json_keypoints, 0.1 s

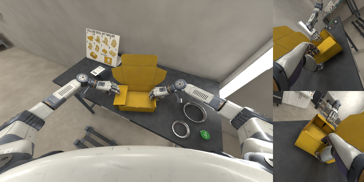R 483 -133 41, 1 24 -97, 6 97 24, 10, tips 15 36 122, 20 61 125, 4 61 124, -12 62 121, -28 62 109. L 509 171 81, 6 -41 -91, 10 91 -41, 45, tips 16 -26 124, 21 -87 125, 4 -85 124, -12 -81 122, -27 -82 109. Base. Head 0 54. Camera 120 0 646, 59 0 -80, 0 -100 0
{"right": {"points": [481.4, -161.6, 157.8, 481.7, -147.4, 37.7, 483.5, -118.0, 45.0], "thumb": [15.1, 35.7, 122.3], "index": [20.3, 60.6, 124.8], "middle": [3.8, 61.5, 124.2], "ring": [-12.5, 61.8, 121.0], "little": [-28.1, 62.4, 109.1]}, "left": {"points": [501.3, 220.9, 189.9, 512.2, 200.8, 67.7, 506.0, 141.7, 94.2], "thumb": [15.9, -26.3, 123.9], "index": [21.2, -87.4, 125.1], "middle": [4.1, -85.3, 124.1], "ring": [-12.4, -81.0, 121.6], "little": [-27.3, -82.2, 109.3]}, "base": [0.0, 0.0, 0.000], "head": [0.001, 0.938]}

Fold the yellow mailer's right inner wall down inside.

{"right": {"points": [484.1, -163.7, 155.8, 484.7, -144.2, 37.0, 486.1, -124.5, 42.0], "thumb": [18.1, 60.7, 112.3], "index": [20.3, 41.6, 117.8], "middle": [4.8, 53.5, 121.2], "ring": [-11.4, 56.3, 119.2], "little": [-27.7, 59.0, 108.4]}, "left": {"points": [502.1, 218.4, 179.1, 511.4, 196.0, 59.0, 506.8, 149.8, 77.7], "thumb": [16.0, -26.7, 123.4], "index": [20.4, -80.4, 125.2], "middle": [5.1, -76.3, 125.0], "ring": [-12.4, -81.1, 121.6], "little": [-27.4, -82.4, 109.3]}, "head": [0.003, 0.937]}
